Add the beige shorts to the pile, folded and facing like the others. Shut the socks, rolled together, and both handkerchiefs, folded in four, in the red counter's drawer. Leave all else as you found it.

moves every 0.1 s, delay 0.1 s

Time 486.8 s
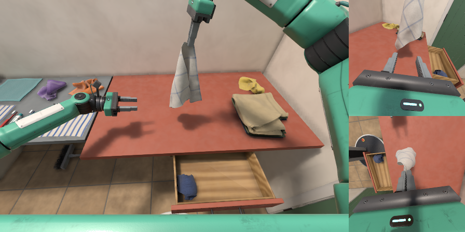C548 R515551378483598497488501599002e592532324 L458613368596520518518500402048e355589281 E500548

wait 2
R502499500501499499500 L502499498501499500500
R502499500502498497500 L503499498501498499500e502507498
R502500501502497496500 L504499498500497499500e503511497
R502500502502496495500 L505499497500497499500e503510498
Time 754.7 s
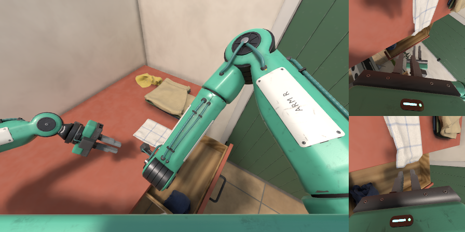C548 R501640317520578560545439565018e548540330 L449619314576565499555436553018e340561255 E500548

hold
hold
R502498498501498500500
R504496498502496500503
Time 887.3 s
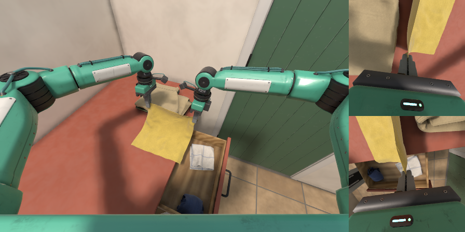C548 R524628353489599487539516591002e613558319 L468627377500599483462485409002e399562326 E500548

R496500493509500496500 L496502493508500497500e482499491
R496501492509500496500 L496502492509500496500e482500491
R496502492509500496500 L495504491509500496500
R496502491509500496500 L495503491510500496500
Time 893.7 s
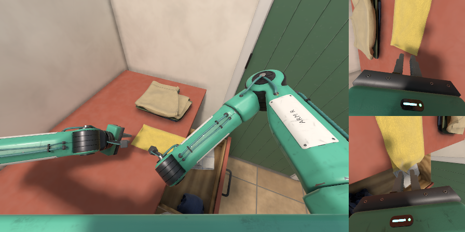C548 R508646320519579559531439573017e570566332 L448640338530579554470561427017e348573277 E500548

R496479484e484482501
R498486489
R500495496
hold
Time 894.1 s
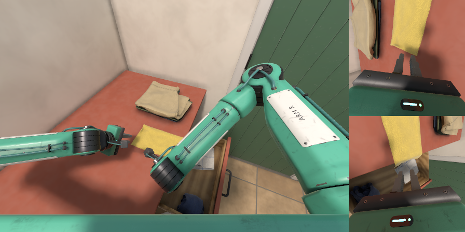C548 R506639315519579559531439573017e566562333 L449640338530579554470562427017e349573277 E500548

hold
L501499499
hold
R502498500501498500500 L499498499500501500500
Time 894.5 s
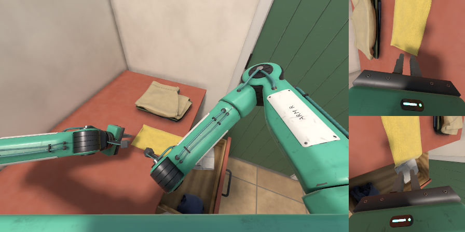C548 R506639315519579559531439573017e566562333 L449640338530579554470561427017e348573277 E500548

R503496502501496500503 L498497499
R505494503502494501500 L497497499500501501500
R506494505502492501505 L496496499500502501500
R508493506503490501500 L494495499499502500500
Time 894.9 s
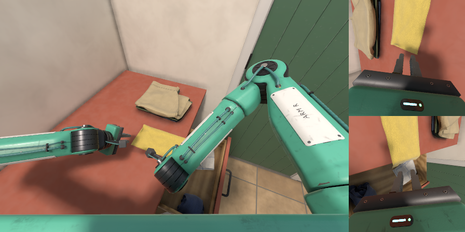C548 R507638316514578561526437573023e568559333 L447640338531579553468561428017e348572276 E500548

R508491507504488501500 L492494499499503500500
R508492507503488501500 L492493499499503501500
R508493508503488501505 L492493499499503501500
R509494507504487501500e520481496 L492494499499503501500
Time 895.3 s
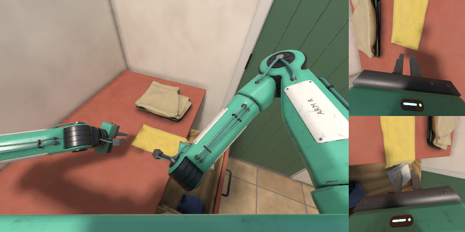C548 R510635319502575566514434574028e575553332 L444637338533580551465560428017e346569272 E500548

R509495506504487501503 L492494500499502501500
R508496506503487501500 L492494499498502500500
R508497506503487502503 L492494499498503500500
R508499505503487502500e532497492 L492494499499503501500
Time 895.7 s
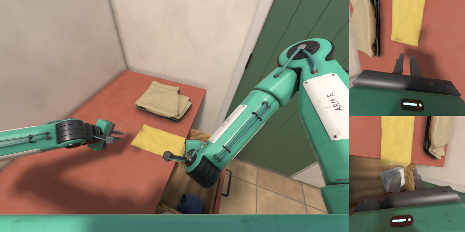C548 R514633322488571569501430572034e584545330 L440635338534581547462558428017e344566268 E500548

R508500505503488501503e536508490 L492494499499503501500
R509501505504488501500e541513488 L492493499499503500500
R509502505504487501503e543513485 L492494499499502500500
R509502505503487501500e544513481 L492494499499502501500
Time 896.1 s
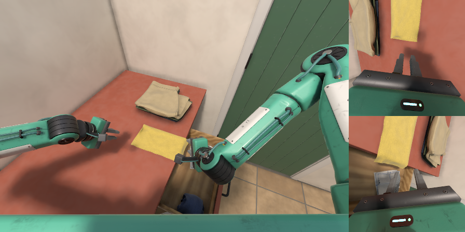C548 R517633325474567569489427567040e599547326 L436632338536582545459557429017e342564264 E500548

R508503505503487501503e542511480 L492494500499503501500
R508504505504487502500e540512478 L492494500499503501500
R508504504504487502503e539512476 L492494499498503501500
R508504502503488501500e539515474 L492493499
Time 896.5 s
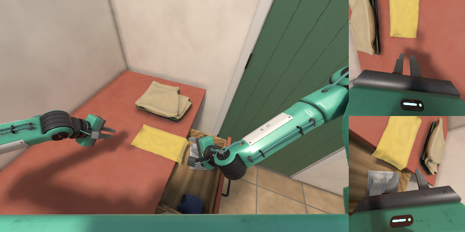C548 R520635328459563566478423560046e616552317 L432630339536583542455555429017e341562261 E500548

R507504501503488501503e536514474 L492493499499502500500
R506504501504487501500e530514474 L492494499499503500500
R505505500504487502500e526513475 L491494499499503501500
R504505498503487502500e523514475 L491494499499503501500
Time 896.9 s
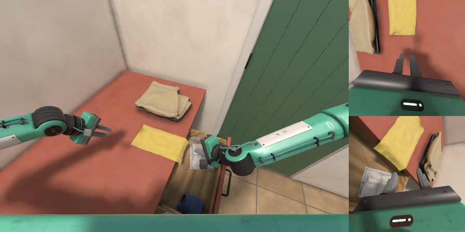C548 R522637329447559561468420550049e631558306 L428628339538584539452553430017e340561258 E500548

R504506498504488502505e522517475 L491494499499503501500
R503507497505488503500e520520475 L492494499498503500500
R503508497504488503500e518519476 L492494499498502500500
R503509497504488504500e514518478 L492493500499502501500
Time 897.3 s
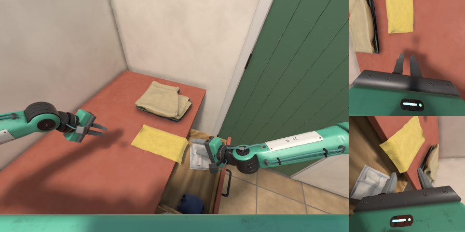C548 R523640328436554554463416540054e641566295 L425626339539585535449552431017e339560255 E500548

R502510497505488504504 L492493499499503501500
R502511496505488503500 L491494499499503501500
R502512496504488503500 L491495499499503500500
R501511497504489503500 L492495499499502500500
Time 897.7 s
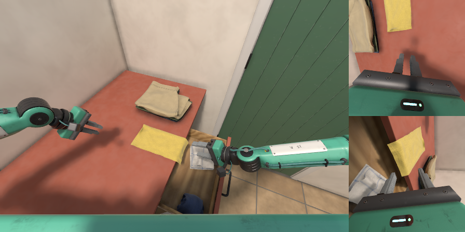C548 R524645327423547543461412526058e646573287 L420623339539586532446550432017e339560252 E500548

R502509497503492502500 L494495499499502501500
R502507497503494502500 L496496499
R501505498502496501503 L497497500
R500503498501498501500
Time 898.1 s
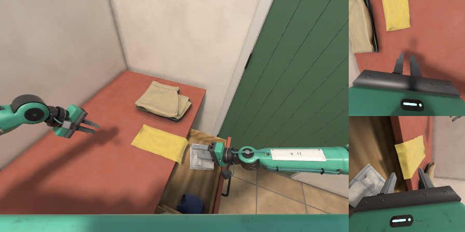C548 R525649326417543536461410517058e648581279 L418622339539587530444549433017e339559251 E500548

R500500500
hold
hold
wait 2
R498501500
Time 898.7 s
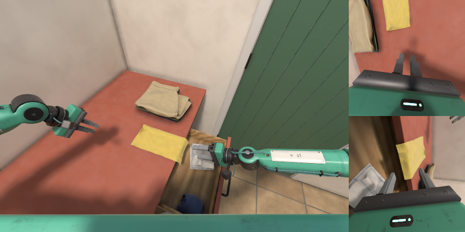C548 R525649326416542536461409516061e648584277 L417622339539587530444549433017e339559251 E500548

R495504501500500501500
R492508502501500502500
R490510503501500503503
R486510505502500504500
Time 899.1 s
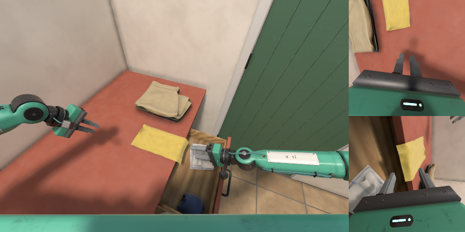C548 R522652327416540536463408516061e647587278 L417622339539587530444549433017e339559251 E500548

R483510506502500504500
R481509507502500504500
R480506507502500504500 L500499499
R482504506501500503500
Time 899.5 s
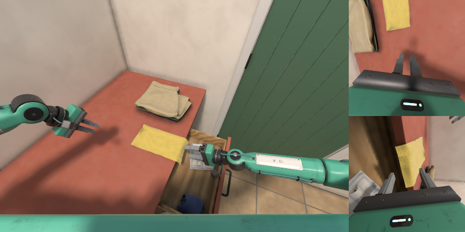C548 R514656331413534536469406513064e642600276 L417622339539587530444549433017e339559251 E500548

R485502505501500502500
R489500504
R492500502
R496499501500500501500
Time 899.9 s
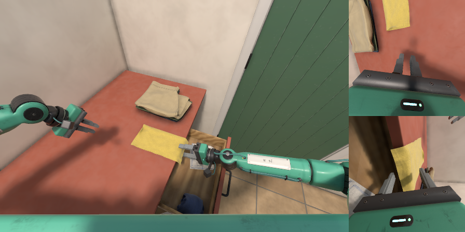C548 R508657333412531537471405512064e637607278 L417622339539587530444549433017e339559251 E500548

hold
hold
R501499499500500500497
R500499499500500500497
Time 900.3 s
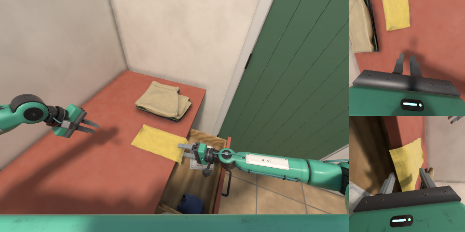C548 R508657333412531537472405512064e636608278 L417622339539587530444549433017e339559251 E500548

R500499499500500500493
R501496499
R503492499500500500492
R504491498
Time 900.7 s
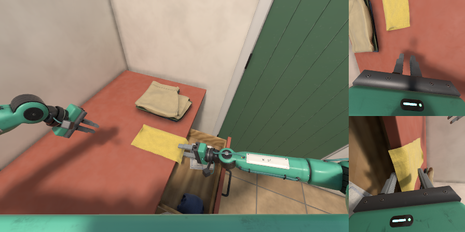C548 R508656333412531537472405512048e637607279 L417622339539587530444549433017e339559251 E500548

R503492498501500500492
R503493498
R503493499500500500492
R501494499
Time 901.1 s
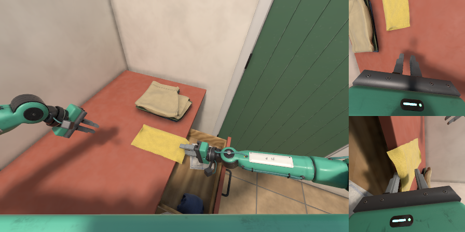C548 R509653333412531537472405512032e638604279 L417622339539587530444549433017e339559251 E500548

R500497499500500500485
R501502498
R503505498500500500491
R503506498
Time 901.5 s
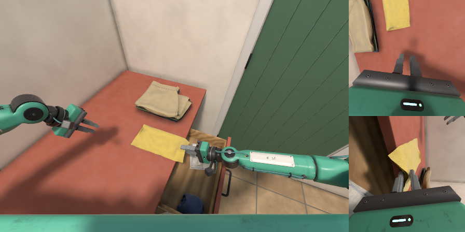C548 R509653332412531537471405512011e639603280 L417622339539587530444549433017e339559251 E500548

R502505499500500500494
R501503499500500500494
R501501499500500500495
R501500499500500500495
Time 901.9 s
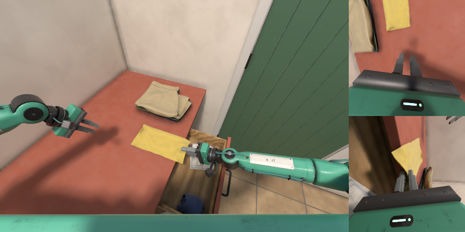C548 R510655332412531537471405512009e639605278 L417622339539587530444549433017e339559251 E500548

R500499499500500500495
R500499499
hold
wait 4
R500497500501500500512
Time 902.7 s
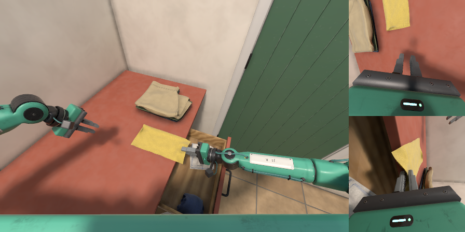C548 R510655332412531537471405512009e639605278 L417622339539587530444549433017e339559251 E500548

R500494500
R501495499
R503497498
R504498497
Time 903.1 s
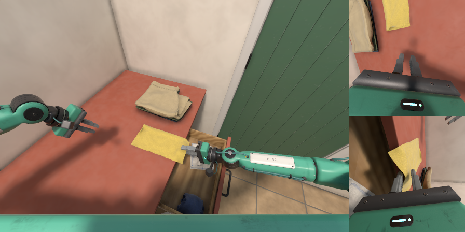C548 R510654332412531537471405511021e639604278 L417622339539587530444549433017e339559251 E500548

R505498497
hold
hold
hold
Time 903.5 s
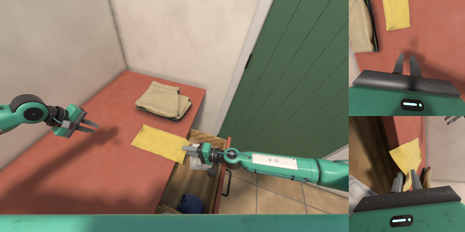C548 R511653332412531537471405512021e640604277 L417622339539587530444549433017e339559251 E500548

R500498499
R500496499
R498496501
R496498501
R497499501
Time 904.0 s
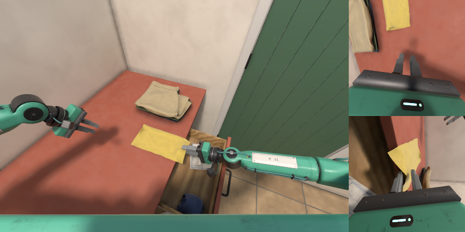C548 R511652332412531537471405511021e640603278 L417622339539587530444549433017e339559251 E500548

hold
hold
hold
R502500498
R503500497500500500493
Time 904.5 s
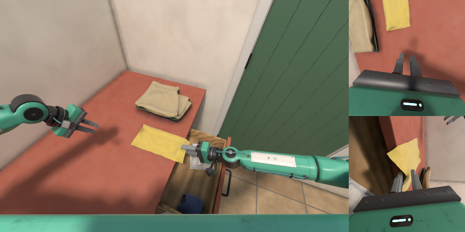C548 R510652332412531537471405511021e639603279 L417622339539587530444549433017e339559251 E500548

R505501497
R506503498500500500484
R505505498
R503506498
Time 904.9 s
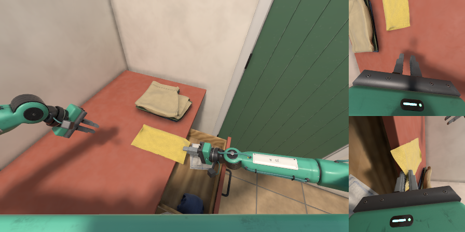C548 R512654332412531537471405512009e640603277 L417622339539587530444549433017e339559251 E500548

R502503498
hold
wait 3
R501499499
R502498498499500499500
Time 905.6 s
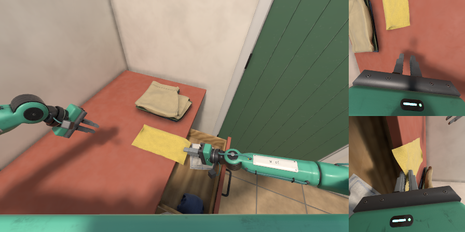C548 R513655331412531537471405512009e640605274 L417622339539587530444549433017e339559251 E500548

R503497498499500498500
R504496498499500497500
R505496498499500497500
R506495498498500496500
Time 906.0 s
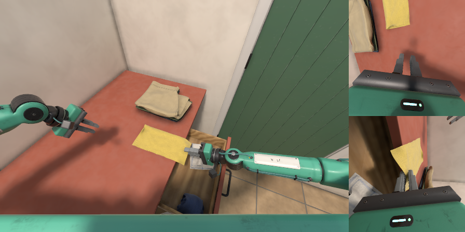C548 R514654331413534536469406513009e641600278 L417622339539587530444549433017e339559251 E500548

R506494497498500496500
R507494497498500496500
R506496497499500496500
R505496498499500497500
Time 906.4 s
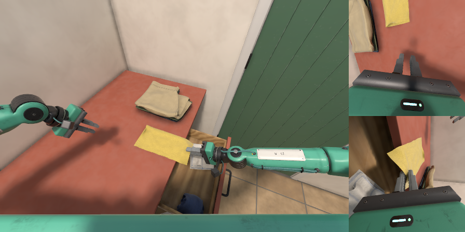C548 R516652330415540536464408516009e642590284 L417622339539587530444549433017e339559251 E500548

R503497498499500498500
R502498498499500498500
hold
R501499499
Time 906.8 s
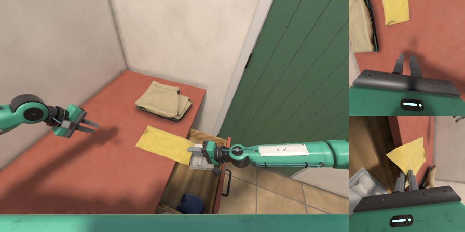C548 R517651329417543535460410517009e642583288 L417622339539587530444549433017e339559251 E500548

hold
hold
hold
R501498499500500499500
R502496499499500497500
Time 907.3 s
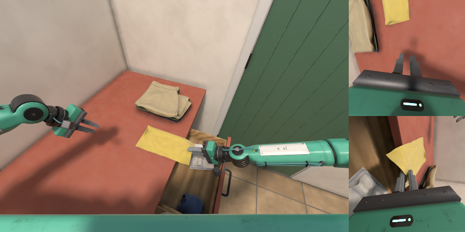C548 R518651329417544535460410517009e642583288 L417622339539587530444549433017e339559251 E500548

R502495498498500496500
R503494498498500494500e491468521
R504493497497500492500e487458526
R505491498496500491500e483453527
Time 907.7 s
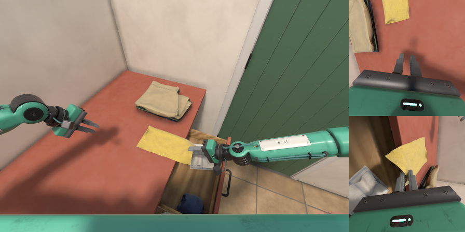C548 R519649328421551534453414519009e640574294 L417622339539587530444549433017e339559251 E500548

R505491497496500491500
R505491497496500490500
R505490497496500490500
R506490498496500490500
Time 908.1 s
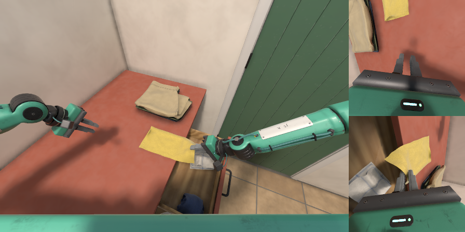C548 R521645327429563530442423525009e633554304 L417621339539587530444549433017e339559251 E500548

R506491497496500490500e478461512
R505491498496500490500e485472506
R505491498496500491500e489478503
R504491497496500491500e488478503
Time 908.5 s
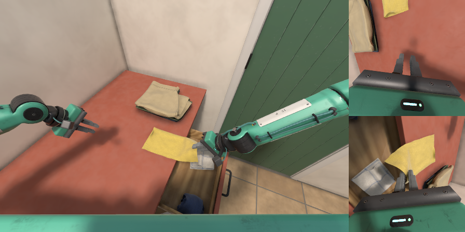C548 R523642327439575526431434529009e625538309 L417622339539587530444549433017e339559251 E500548

R505491497496500491500e486476503
R505490497496500491500e485477502
R505489497496500491500e486476501
R505489496496500490500e484476501
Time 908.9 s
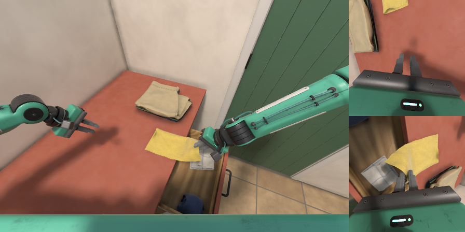C548 R525638326450584521423445532009e620528309 L417622339539587530444549433017e339559251 E500548

R507487496496500490500e486475498
R508486496496500491500e487475496
R509487496496500492500e489477495
R509488495497500493500e492480495
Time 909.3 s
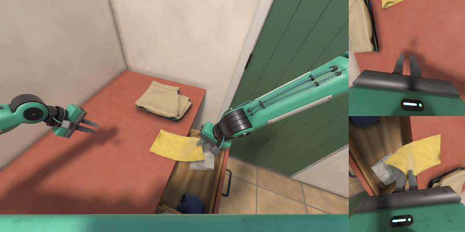C548 R528633325460590517417457535009e615518308 L417622339539587530444549433017e339559250 E500548

R507490496498500495500e493485496
R506492497499501497500e496489496
Re498495498
hold
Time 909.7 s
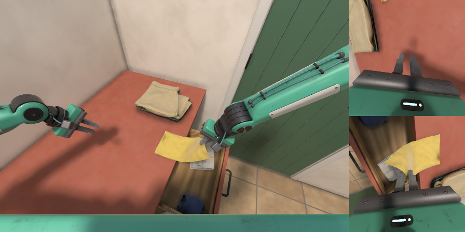C548 R531629323468594514414465537009e613511306 L417622339539587530444549433017e339559251 E500548

R501499499
R501499499500500500500
hold
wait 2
R502498498499500499500e502502500
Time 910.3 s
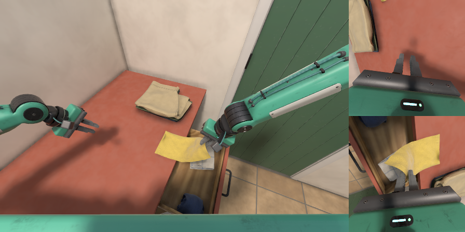C548 R531629323468594514414466537009e612511306 L417622339539587530444549433017e339559251 E500548

R503496498499500498500e505502499
R504495498499500498500e506502498
R504496498499500498500e505503498
R500497499499500498500e501504501
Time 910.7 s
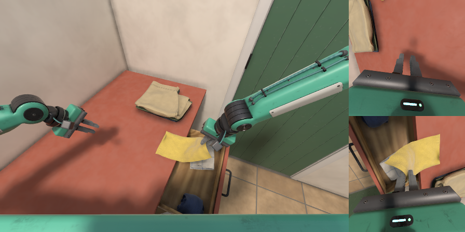C548 R531628323470595513413468537009e614511305 L417622339539587530444549433017e339559251 E500548

R496498501499500497500e496504505
R492498502499500495500e492507510
R489497503498500494500e490511513
R487497505497500493500e486510515
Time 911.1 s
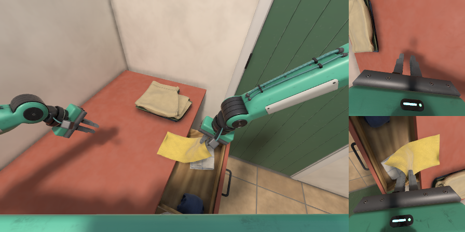C548 R530627324475596511411473537009e613513307 L417622339539587530444549433017e339559251 E500548

R486498506496500492500e481511517
R485498505496500491500e479513518
R485499505496500491500e479515518
R486500505497500491500e478515517
